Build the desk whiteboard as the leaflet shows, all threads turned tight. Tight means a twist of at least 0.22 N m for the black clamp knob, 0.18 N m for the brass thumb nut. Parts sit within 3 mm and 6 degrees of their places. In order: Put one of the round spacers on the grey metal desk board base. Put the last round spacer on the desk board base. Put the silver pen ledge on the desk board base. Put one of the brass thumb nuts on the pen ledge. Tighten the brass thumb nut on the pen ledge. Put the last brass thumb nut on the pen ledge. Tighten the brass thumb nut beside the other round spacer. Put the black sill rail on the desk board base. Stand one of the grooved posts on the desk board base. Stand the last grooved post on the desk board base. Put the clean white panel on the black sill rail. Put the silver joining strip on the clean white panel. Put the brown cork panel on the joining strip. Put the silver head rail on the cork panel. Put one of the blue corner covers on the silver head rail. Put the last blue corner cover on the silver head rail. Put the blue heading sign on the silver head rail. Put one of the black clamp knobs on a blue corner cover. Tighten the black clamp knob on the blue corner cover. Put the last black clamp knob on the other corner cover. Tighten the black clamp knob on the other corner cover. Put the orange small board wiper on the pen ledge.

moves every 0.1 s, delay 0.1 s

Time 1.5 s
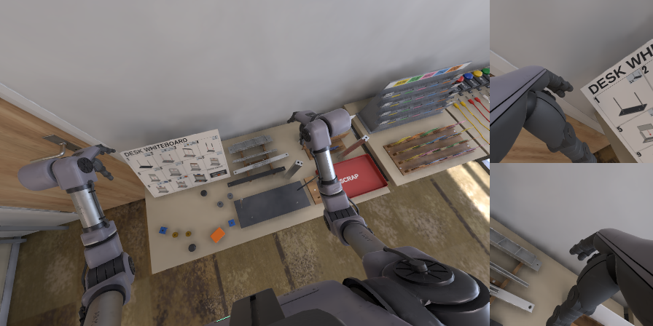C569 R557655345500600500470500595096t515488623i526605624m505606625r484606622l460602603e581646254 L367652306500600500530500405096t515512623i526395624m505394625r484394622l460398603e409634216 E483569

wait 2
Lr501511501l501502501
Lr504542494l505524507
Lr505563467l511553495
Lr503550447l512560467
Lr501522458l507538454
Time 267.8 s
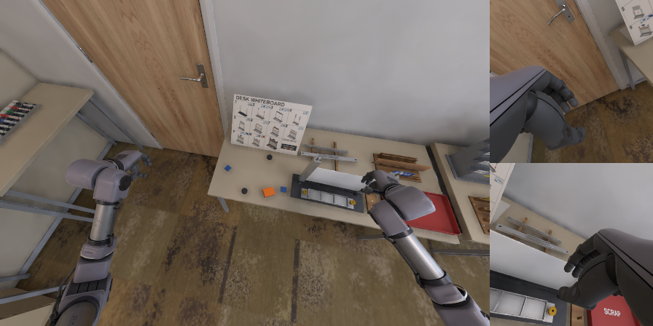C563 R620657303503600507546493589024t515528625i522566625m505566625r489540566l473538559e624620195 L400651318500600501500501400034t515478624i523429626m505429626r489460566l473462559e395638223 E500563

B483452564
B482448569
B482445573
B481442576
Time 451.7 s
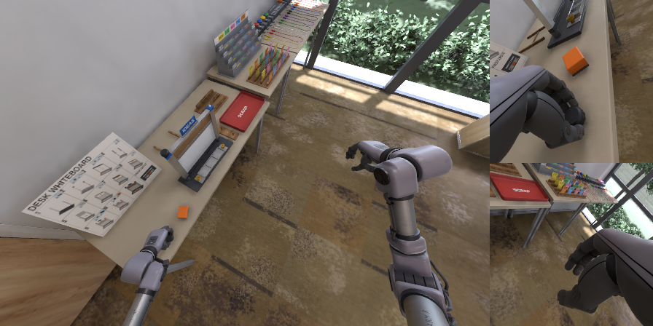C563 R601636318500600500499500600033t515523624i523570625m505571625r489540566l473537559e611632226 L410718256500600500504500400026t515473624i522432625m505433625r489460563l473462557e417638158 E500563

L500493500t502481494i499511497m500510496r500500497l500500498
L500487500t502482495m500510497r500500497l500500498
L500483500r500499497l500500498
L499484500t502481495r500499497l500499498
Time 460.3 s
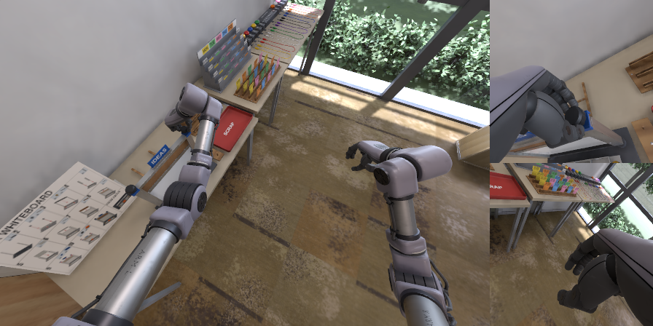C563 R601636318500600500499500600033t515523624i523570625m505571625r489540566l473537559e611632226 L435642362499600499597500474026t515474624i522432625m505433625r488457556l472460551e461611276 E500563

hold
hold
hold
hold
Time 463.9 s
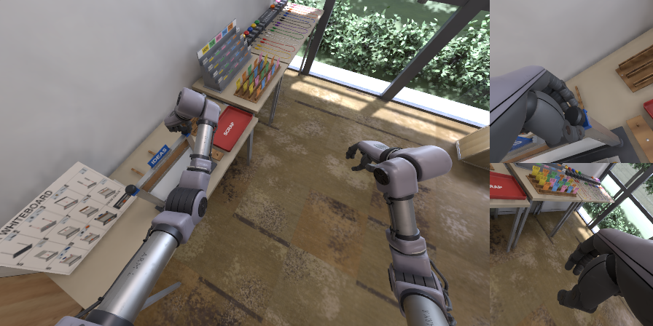C563 R601636318500600500499500600033t515523624i523570625m505571625r489540566l473537559e611632226 L435643362500600501595500470029t514474625i522431625m505431625r489460565l473462559e461616274 E500563

L499499500499518500500m500509497r500500497
L499499500500542500500i499509498m500510497r500500497l500500498
L499499500500552500500m500509497l500500498
L499499500500553500500t502483495i499508498r500500497l500500498
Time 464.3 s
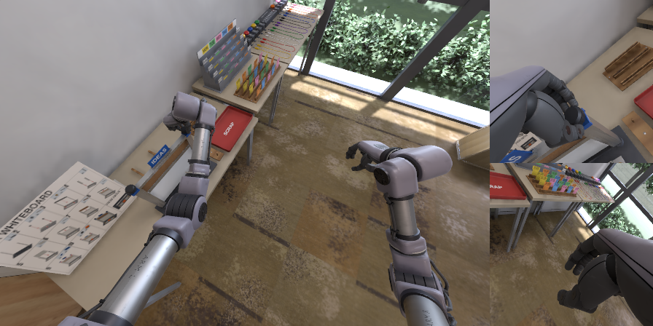C563 R601636318500600500499500600033t515523624i523570625m505571625r489540566l473537559e611632226 L435643362500600500578500438026t515473624i522432625m505432625r489460561l473462556e460620271 E500563

L499499500500555500500m500508497l500499498
L499499500501555500500t501484496r500499497l500499498
L500499501501554500500i499507499m500507498l500499498
L500499501500555500500r500499498l500499498
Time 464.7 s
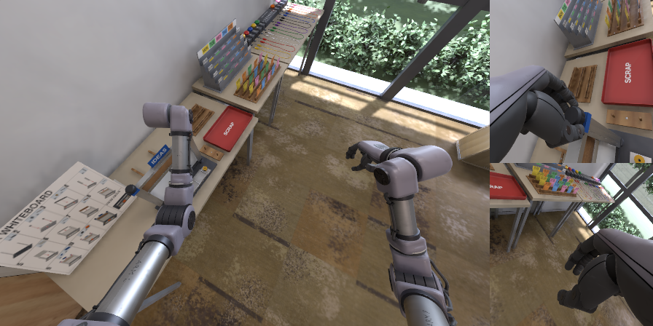C563 R601636318500600500499500600033t515523624i523570625m505571625r489540566l473537559e611632226 L435643362500600500508500400026t515474624i522432625m505432625r488459558l473461553e450628266 E500563

L500499500500554499500t501485496i500506499r500499498
L500499500500554499500t501486496i500505498m500506498l500499499
L500499501500555499500t500488497m500505498r500499499
L500499501500553499500t500491498i500503499m500504499
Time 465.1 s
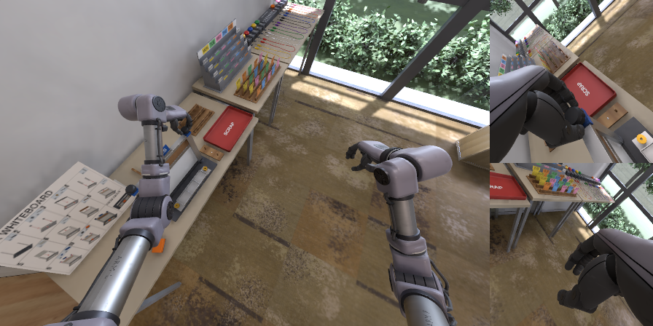C563 R601636318500600500499500600033t515523624i523570625m505571625r489540566l473537559e611632226 L435643362499600500433499426027t515474624i522432625m505432625r488458556l472460551e435622270 E500563

L500498500500534499500t500496499i500501500m500501499
L500498500500509499500t500499500i500500501m500499500r500501500
L501499500500483499500t499500500i500499500
L501499501500461500500t500501500m500499500
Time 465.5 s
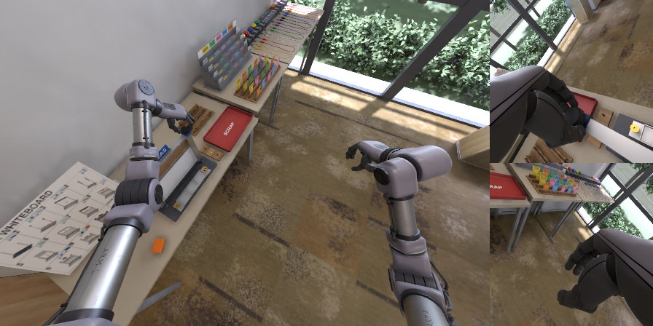C563 R601636318500600500499500600033t515523624i523570625m505571625r489540566l473537559e611632226 L434643362500600500412500453029t515476625i522431626m505431625r488458556l472460551e431609278 E500563

L501501500500451500500i500499500
L501501500500448500500t501502500i500498500m500497500
L501501500500446500500t501505499i500496500m500495500r500500503l500501502
L500500500500445500500t500504500m500497500r500501505l501502505
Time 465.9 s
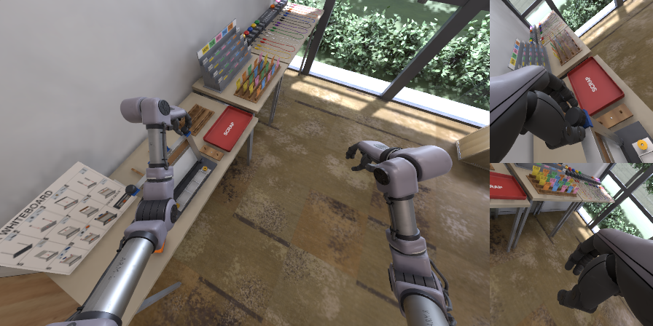C563 R601636318500600500499500600033t515523624i523570625m505571625r489540566l473537559e611632226 L435643362500600499466500406033t515477625i523429625m505429625r488459556l472460551e437624269 E500563

L500500500500446501500t500502500m500498500r500501507l501502506
L500500501500446502500t500498500i500501500m500501500r500501508l500501506
L501501501500445501500t500494500i500504500m500504500
L501500500499446501500i500504500l500500502
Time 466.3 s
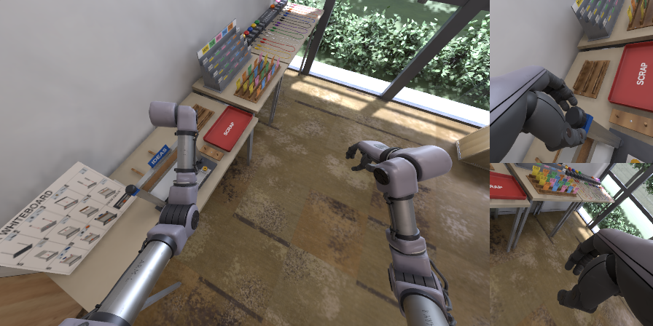C563 R601636318500600500499500600033t515523624i523570625m505571625r489540566l473537559e611632226 L435643362501600500547500412037t515479624i523427625m505427625r489460565l473462558e453627266 E500563

L500500500499447501500t500495500i500504500m500504500
L500500501499447502500t500499500i500501500m500501500
L500499500499464502500t501491498i500504499m500503499r500500498l500500499
L500499500500486501500t502484496i499507498m500506498r500500497l500500497
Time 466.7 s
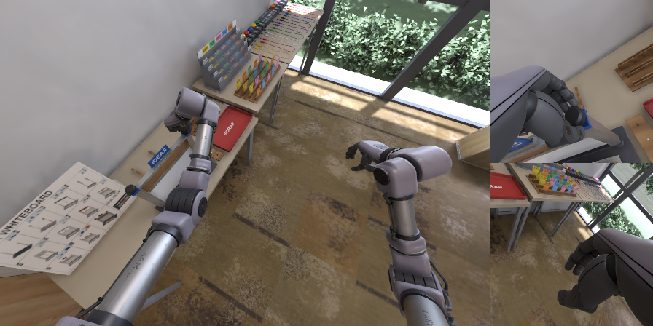C563 R601636318500600500499500600033t515523624i523570625m505571625r489540566l473537559e611632226 L435643362500600500595500469030t515476624i522431625m505431625r489460566l473462559e461616274 E500563

Lt502482495i499508498m500507498r500500497
Lt502487497m500506499r500500497l500500498
Lm500505499r500500497l500500498
L499500500500501500500r500500497l500500498
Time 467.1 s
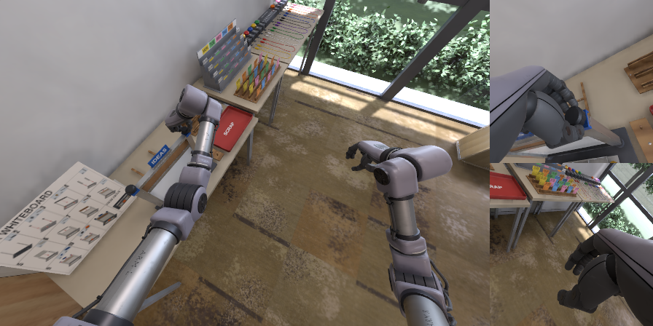C563 R601636318500600500499500600033t515523624i523570625m505571625r489540566l473537559e611632226 L435643362500600500597500474027t515474624i522432625m505432625r489460562l473462556e461612276 E500563

L500500500500518500500r500500497l500500498
L500500500500540500500
L499500500500552500500t501486496r500499497l500499498
L499500500500554500500t501484496m500506498l500499498
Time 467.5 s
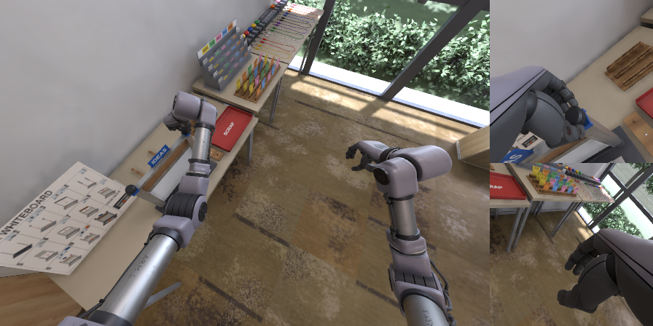C563 R601636318500600500499500600033t515523624i523570625m505571625r489540566l473537559e611632226 L435643362500600500579500439027t516474624i522432625m505433625r489460559l473462554e460619271 E500563

L500500500500553500500t501482495i499509498r500499498l500499498
L500500500500554500500m500507498r500499499
L499500500500553500500t501482495r500499499l500499499
L499500500500553499500m500506498r500499499
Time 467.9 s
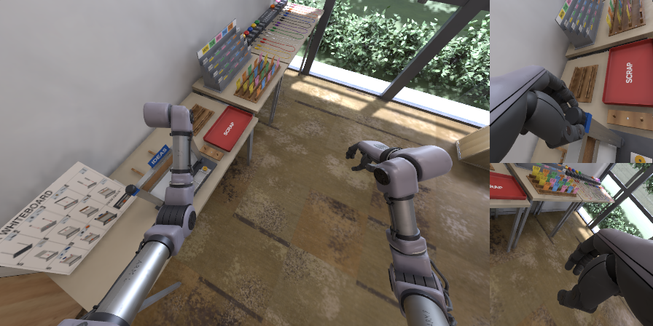C563 R601636318500600500499500600033t515523624i523570625m505571625r489540566l473537559e611632226 L435643362499600500510500400026t515474624i522432625m505433625r488458557l473461552e451628266 E500563

L500500500499554499500t501483495r500499499l500499499
L500500501499554499500
L500500501499554499500
L500500500499552499500t500486496i500506498m500504498
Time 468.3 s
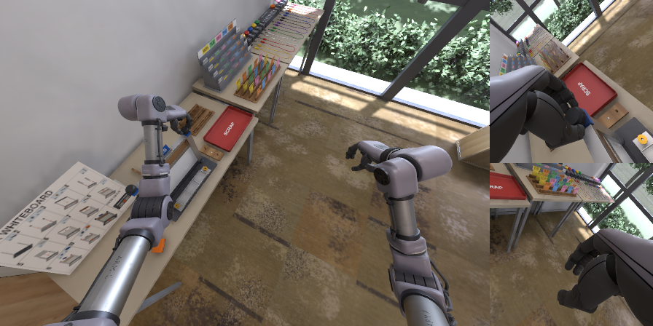C563 R601636318500600500499500600033t515523624i523570625m505571625r489540566l473537559e611632226 L435643362499600500434499425026t516474624i522432625m505433625r488457556l472460551e435622270 E500563

L500499500500535499500t500494499i500503500m500502500
Lt499500500i500499500m500499500
L500500500499485499500t500501500
L500500500499462500500i500499500m500499500
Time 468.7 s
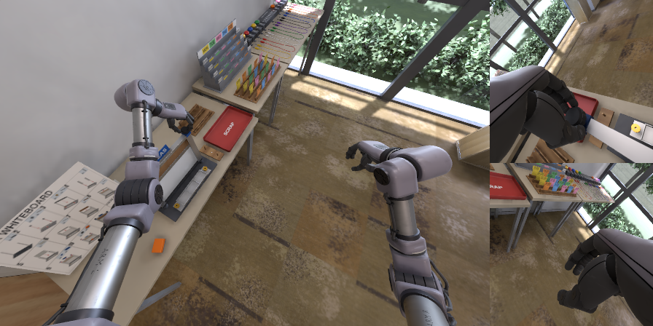C563 R600636318500600500499500600033t515523624i523570625m505571625r489540566l473537559e611632226 L434643362500600500414500449030t515476624i522431625m505432625r488457556l472460551e431612276 E500563

L501501499499451500500t500500499i500499500m500499500
L501501499500447500500t500502500i500498500m500498500
L500500500500447500500t500504500i500497500m500496500
L500500501500445500500
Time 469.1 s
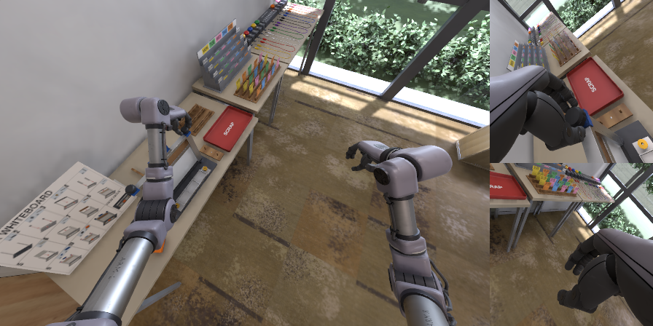C563 R601636318500600500499500600033t515523624i523570625m505571625r489540566l473537559e611632226 L434643362500600500474500404034t515478624i523429625m505430625r488457556l472460551e441626267 E500563

L501500501500445500500m500497500r500501503l500501503
L501500500500445501500t500499500i500501500m500500501r500503511l501503509
L500501500499447501500t500495500i500504500m500504500l501502508
L500500501499445501500i500505500
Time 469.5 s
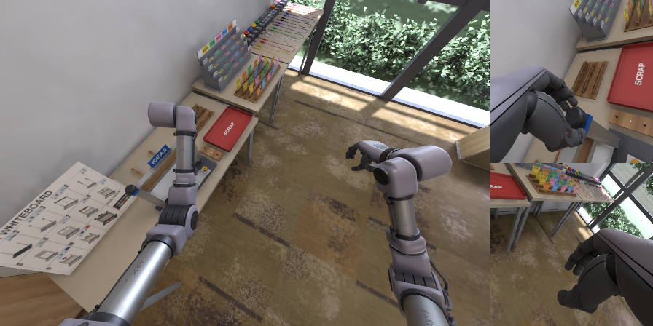C563 R601636318500600500499500600033t515523624i523570625m505571625r489540566l473537559e611632226 L434643362502600500554499416035t515478624i523429625m505429625r489460564l473463558e456626267 E500563

L500499501499446502500t500496500i500504500m500505500
L501500501499447502500t499500500i500501500m500501500
L500500500500463501500t501493499i500503499m500503499r500500498l500500499
L500499500500486501500t502485496i499507498m500506497r500500497l500500497
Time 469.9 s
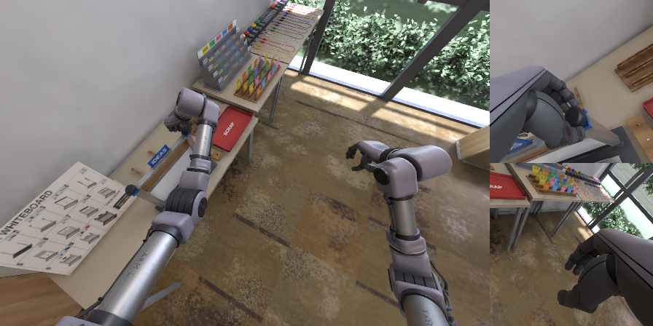C563 R601636318500600500499500600033t515523624i523570625m505571625r489540566l473537559e611632226 L435643362500600500595500468030t515476624i522431625m505431625r489460566l473462559e461616273 E500563

L500500499499513500500t502481495i499509498m500508497r500500497
L500500500499538500500r500500497l500500498
L500500500500550500500t501482495i499509498m500509497r500500497l500500498
L499500499500553500500r500500497l500500498
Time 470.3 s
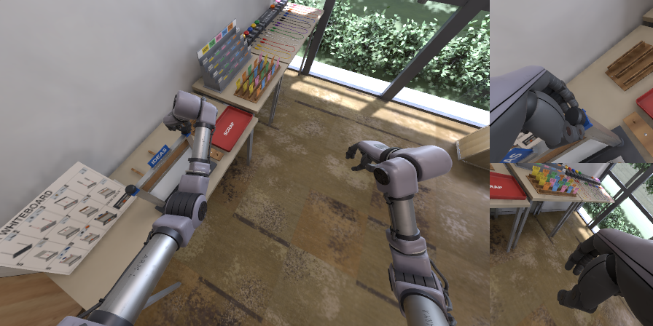C563 R601636318500600500499500600033t515523624i523570625m505571625r489540566l473537559e611632226 L435643362500600500581499441026t515474624i522433625m505432625r489460562l473462556e460619272 E500563

L499500499500554500500r500500497l500500498
L499500500500554500500r500499497l500499498
L499500500500554500500
L499500500500554499500r500499498l500499498
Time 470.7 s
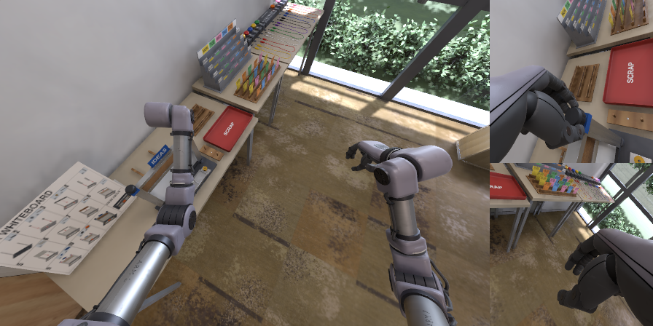C563 R601636318500600500499500600033t515523624i523570625m505571625r489540566l473537559e611632226 L435643362499600500512500401026t515474624i522433625m505433625r488459558l473462554e451628266 E500563

L499500500500555499500
L499500500500553499500
L499500500499554499500m500508498r500499499l500499499
L499499500499554499500t500484496i499508498m500507498
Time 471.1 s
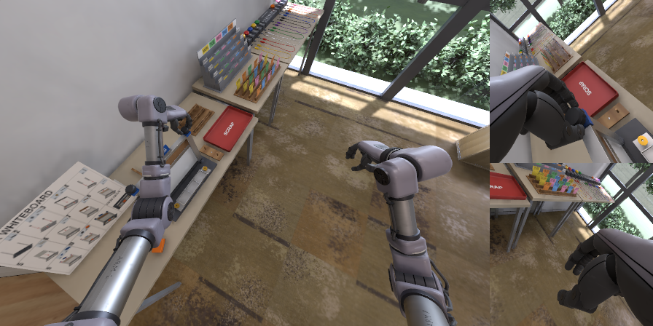C563 R601636318500600500499500600033t515523624i523570625m505571625r489540566l473537559e611632226 L435643362499600500435500424026t515474624i522433625m505433625r488459557l473461552e436622270 E500563

L499499500500537499500t500493498i500504499m500503499
Lt499500500i500499500m500500499r500501501l500501501
L500499500499487500500t500501500m500499500
L500500501499464500500
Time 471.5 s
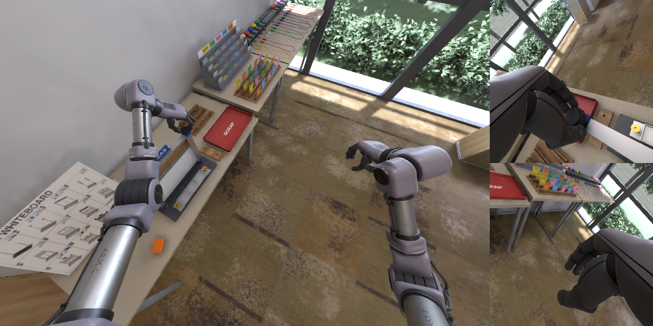C563 R601636318500600500499500600033t515523624i523570625m505571625r489540566l473537559e611632226 L434643362500600501410500456029t516476624i522432625m505432625r488459557l472461552e431609278 E500563

L501501500500452500500t500501500i500499500m500499500
L501501499500448500500t500501500i500499500m500498500
L500500500500445500500t500503500i500497500m500496500
L500500500500445500500i500497500
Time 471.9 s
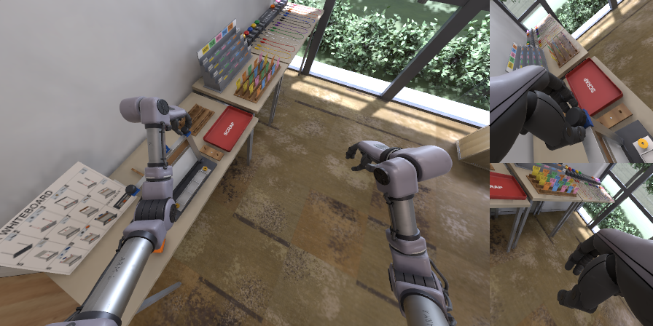C563 R601636318500600500499500600033t515523624i523570625m505571625r489540566l473537559e611632226 L435643362500600500462500408032t515477624i523430625m505430625r488459557l473461552e437624269 E500563

L500500500500445500500r500500502l500500502
L501501501500445500500t500499500i500500501r500501507l500501506
L501501501499445501500t500496500i500504500m500504500r500501508l500501507
L501500501499446501500t500495500i499506500
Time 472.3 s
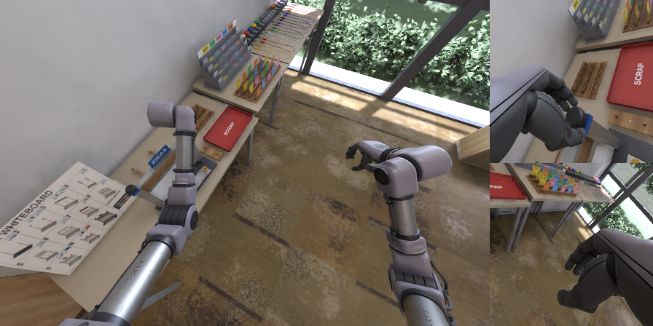C563 R601636318500600500499500600033t515523624i523570625m505571625r489540566l473537559e611632226 L435643362501600500542500409036t515479624i523428626m505428625r489460562l473462556e452628266 E500563

L500500501499446501500t500496500m500504500
L500500500499446501500m500501500
L500499500500460502500t501490498i500505499m500503499r500500498l500500498
L500499500500482502500t502483495i499509497m500506497r500500497
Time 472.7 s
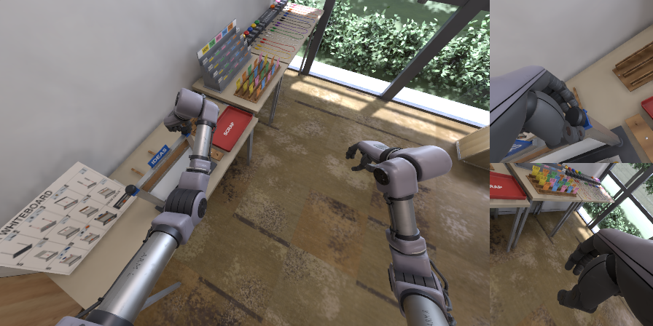C563 R601636318500600500499500600033t515523624i523570625m505571625r489540566l473537559e611632226 L435643362501600500594499467029t515476624i522432626m505431625r489460566l473462560e460616273 E500563

Lt502481495i499509497m500507497l500500497
Lt502481495i499511497m500508498r500500497
Lr500500497l500500498
L499499500500515500500m500508498l500500498
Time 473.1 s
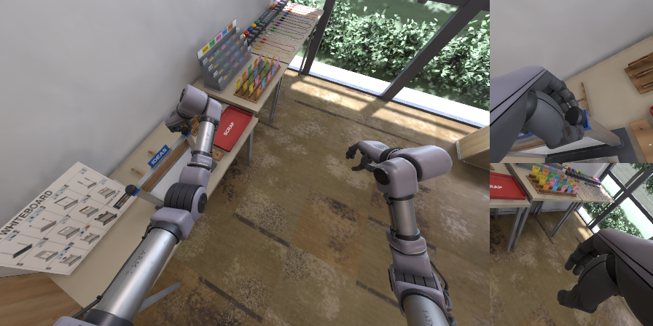C563 R601636318500600500499500600033t515523624i523570625m505571625r489540566l473537559e611632226 L435643362500600500597500475026t515474624i522433625m505433625r489460561l473462556e461612276 E500563

L499500500499537500500r500500497l500500498
L499500499500550500500t502483496i499509498m500506498l500500498
L499500499500554500500t502485496i499508498m500505498r500499497l500499498
L499500499500554500500t501487497m500504499l500499498
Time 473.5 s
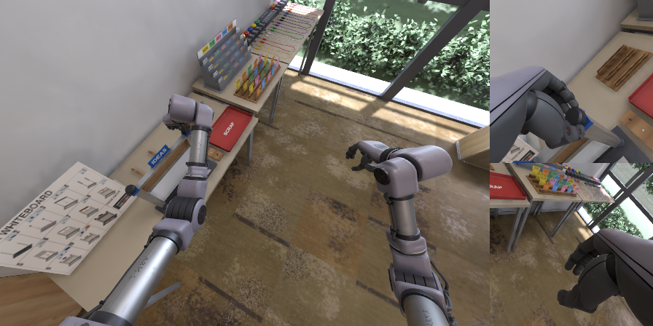C563 R601636318500600500499500600033t515523624i523570625m505571625r489540566l473537559e611632226 L435643362500600500561500421026t516474624i522433626m505433625r489460558l473462554e457625268 E500563

L499500500500554500500t500488497i499507498l500499498
L500500500500554500500t499489497m500503499r500499499
L499500500500554499500l500499499
L499500500500554499500t499490498r500498499l500499499
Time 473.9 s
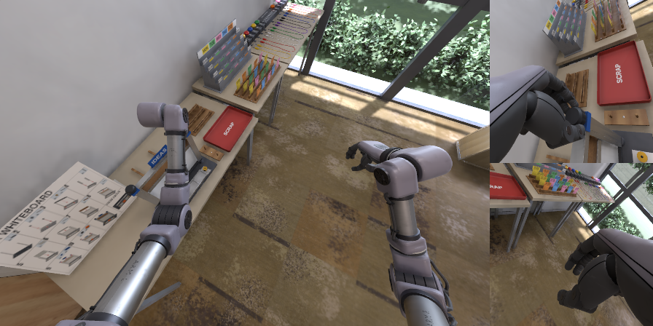C563 R601636318500600500499500600033t515523624i523570625m505571625r489540566l473537559e611632226 L435643362499600500493499400027t516474624i522432625m505433625r488459556l473461552e448628266 E500563

L499500500500554499500t500488497m500504499l500499499
L499499500500554499500t500487497i499508498
L499499500499554499500
L499499500500540499500t500494499i500504499m500502499
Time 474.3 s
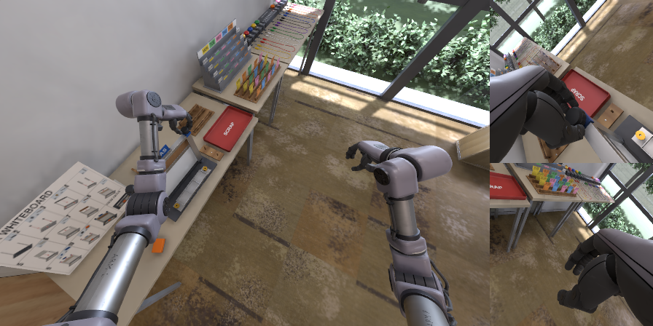C563 R601636318500600500499500600033t515523624i523570625m505571625r489540566l473537559e611632226 L435643362499600500423499436027t516474624i522433625m505433625r488457556l472460551e433619272 E500563

L499499500500518499500t500501500i500499500m500500499
L500499500500490499500m500499500
L500500500500466500500t499501500
L500501499500453500500t500501500i500500499m500499500
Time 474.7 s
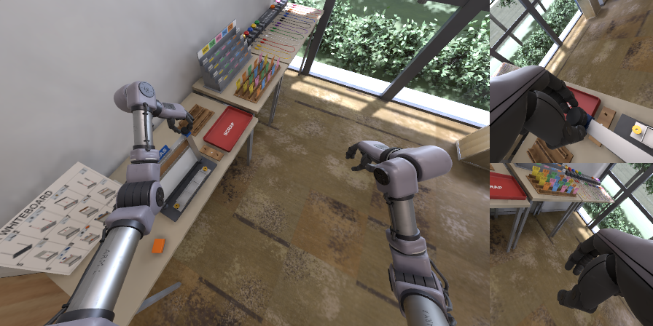C563 R600636318500600500499500600033t515523624i523570625m505571625r489540566l473537559e611632226 L434643362499600500422499437030t515476624i522430626m505432625r488457556l472460551e432616274 E500563

L501501499500448499500t500502500i500499500m500498500
L500500500500446500500t500504500i500496500m500496500
L500500500500445500500t500503500i500496500
L501500501500446500500r500501502l500501502
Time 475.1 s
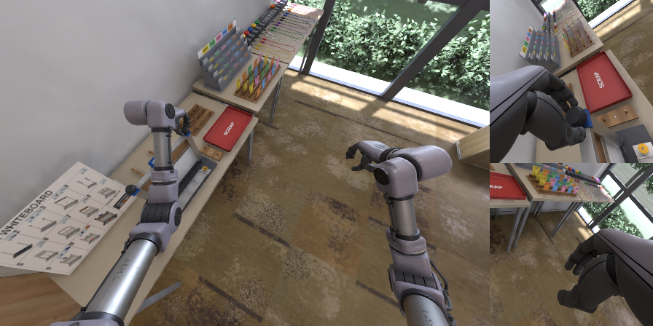C563 R601636318500600500499500600033t515523624i523570625m505571625r489540566l473537559e611632226 L434643362500600500481500402035t515479624i523428625m505428625r488457556l472460551e440626267 E500563

L501501501500446501500t500501500r500502506l500501504
L501501501499446501500t500496500i500504500m500503500r500503510l501502508
L501500501499446501500t500495500m500504500
L501499501499447501500i500504500m500504500
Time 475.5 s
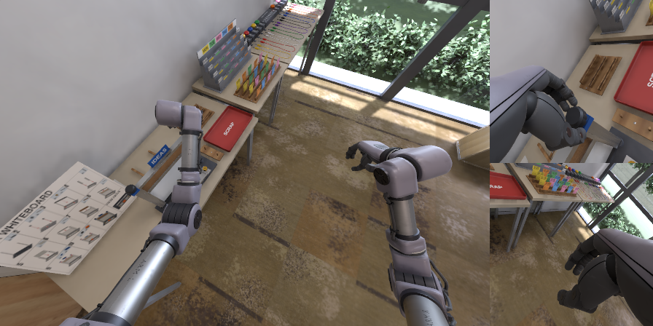C563 R601636318500600500499500600033t515523624i523570625m505571625r489540566l473537559e611632226 L434643362501600500559499419035t515478624i523428625m505429625r489460564l473462557e455626267 E500563

L501500501499446501500t500499500i500499500m500499500
L500500500500458501500t500495499i500501500m500501500r500500499
L500499500500481501500t501488497i500505499m500504498r500500497l500500498
L500500500499508501500t502480495i499509498m500509497
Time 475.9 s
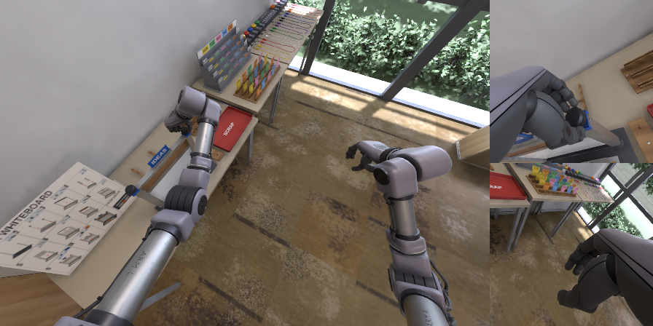C563 R601636318500600500499500600033t515523624i523570625m505571625r489540566l473537559e611632226 L434643362500600501596500473031t515476624i523430625m505431625r489460565l473462559e461614275 E500563

L499500500499533500500r500500497l500500497
L499500500499549500500t502481495i499509498m500508498r500500497
L499500500500555500500m500508498l500500498
L499500500500554500500r500500497l500500498
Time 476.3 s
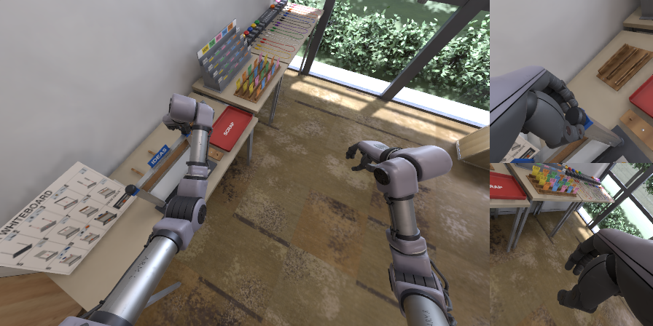C563 R601636318500600500499500600033t515523624i523570625m505571625r489540566l473537559e611632226 L435643362500600499571499429027t515474624i522432625m505432624r489460561l473462556e459622270 E500563

L499500500500555500500t501481495l500500498
L499500500501555500500r500499497l500499498
L499500500501555500500
L499500500500555499500t500482495i499508498r500499498l500499498
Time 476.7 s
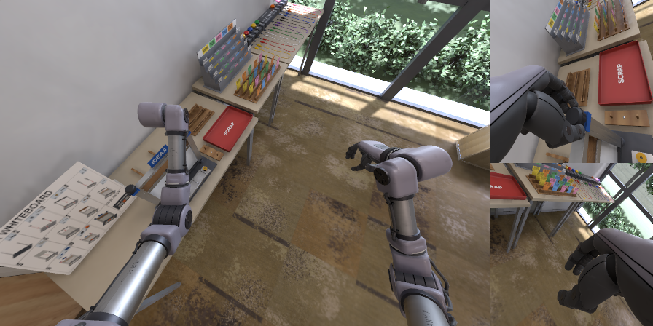C563 R601636318500600500499500600033t515523624i523570625m505571625r489540566l473537559e611632226 L435643362499600500496500400027t515474624i522432625m505432625r488459558l473462553e448628266 E500563

L499500500499555499500
L499500500500556499500t500484495i500507498m500507498r500499499l500499498
L499500500500555499500
L500499500500543499500t500492498i500503499m500503499
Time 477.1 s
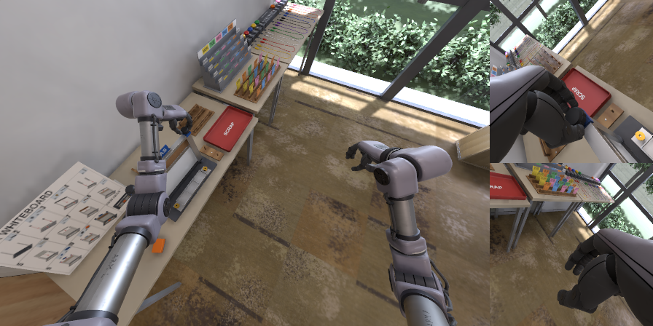C563 R601636318500600500499500600033t515523624i523570625m505571625r489540566l473537559e611632226 L434643362499600500424499434027t515474624i522432625m505432625r488458556l472461551e434619272 E500563

L500499500500521499500t500500501i500500501m500501500r500501500l500501501
L500499500500494499500t500501500i500499500m500499500
L500500500500469500500
L500501500500454500500m500499500
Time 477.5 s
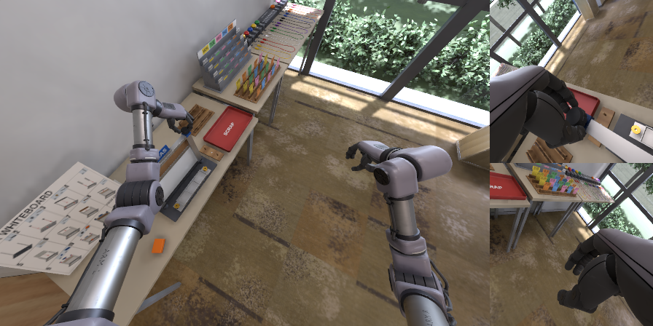C563 R601636318500600500499500600033t515523624i523570625m505571625r489540566l473537559e611632226 L434643362500600500416500446030t515476625i522430625m505431625r488459556l473461552e431610277 E500563

L501501500500448500500t500501500i500499500m500499500
L501500500500446500500t500504500i500496500m500496500
L501500500501446500500t500504500
L500500500500445501500i500498500r500500503l500500502
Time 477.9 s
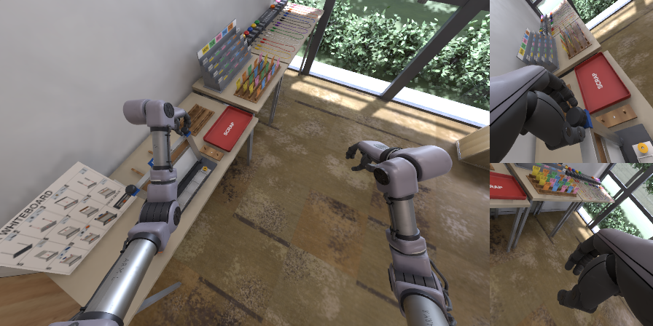C563 R601636318500600500499500600033t515523624i523570625m505571625r489540566l473537559e611632226 L434643362501600500489500401036t515479624i523427625m505428625r488459556l473461552e444628266 E500563

L500500500499447501500r500501505l500501504
L501500501500447501500t500496500i500502500m500503500r500501509l500501507
L501501501500447501500t500495500i500504500m500504500
L501501501499447501500m500504500
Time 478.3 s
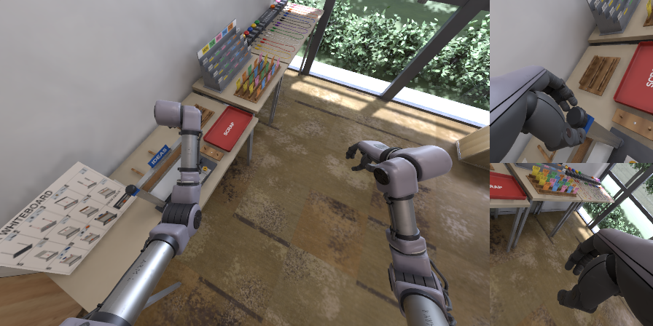C563 R601636318500600500499500600033t515523624i523570625m505571625r489540566l473537559e611632226 L434643362501600500565500424033t515477624i523428625m505429625r489460565l473462558e458625268 E500563

L501500501499446501500t500496500i500504500m500504500
L500499501500457501500t501499500i500499500m500501500
L500499500499479501500t501493499i500502500m500502499r500500499l500500499
L500499499499494501500t502485497i500505499m500505498r500500497l500500497
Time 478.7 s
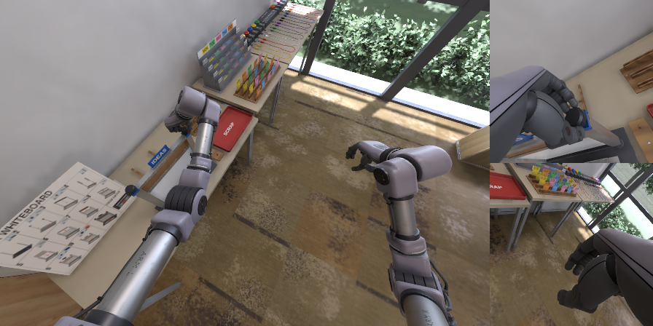C563 R601636318500600500499500600033t515523624i523570625m505571625r489540566l473537559e611632226 L434643362500600501596500473030t514476624i523430625m505432625r489460566l473462559e461614274 E500563

Lt502480494i499508498m500507497
Lt502482495r500500497l500500498
L499500501500511500500t502481494i499510497m500509497r500500497l500500498
L499500501500532499500t502481495l500500498
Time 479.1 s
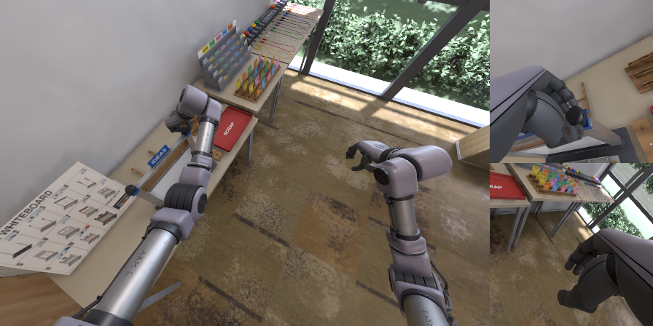C563 R601636318500600500499500600033t515523624i523570625m505571625r489540566l473537559e611632226 L435643362500600500596500472026t514473624i522431625m505433624r489460562l473462556e461613276 E500563

L499500501500547499500i499510498r500500497l500500498
L500500500500553500500m500508498l500499498
L500500500500555500500i499509498r500499497l500499498
L500500500500555500500t502482495i499508498m500507498l500499498
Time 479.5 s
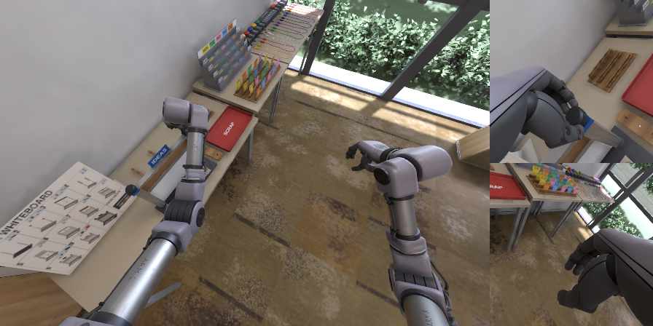C563 R601636318500600500499500600033t515523624i523570625m505571625r489540566l473537559e611632226 L435643362500600499556499417026t514474624i522432625m505433625r489460559l473462554e458624268 E500563

L500500500500554500500t502485496m500506498r500499498l500499498
L500500500500554499500t501486496i499507498m500505498r500499499
L500500500500555499500t501487497i500506499r500499499l500499499
L500500500500554499500t501488497m500504499r500499499
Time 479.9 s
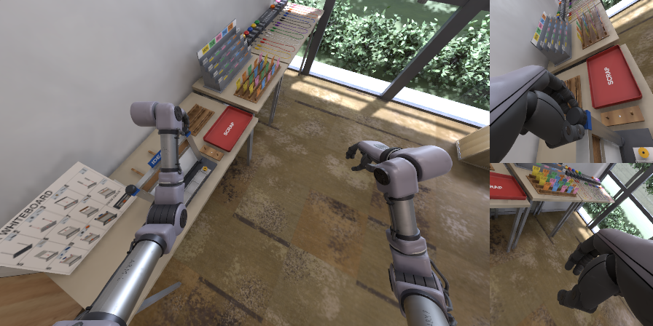C563 R601636318500600500499500600033t515523624i523570625m505571625r489540566l473537559e611632226 L434643362499600500478500403026t515474624i522432625m505434625r488459557l472461551e444627266 E500563

L500500500499555499500m500505499r500499499
L500500500499555499500
L500500500499544498500t500493498i500504499m500503499
L500500499500521499500t500499500i500501500m500500499
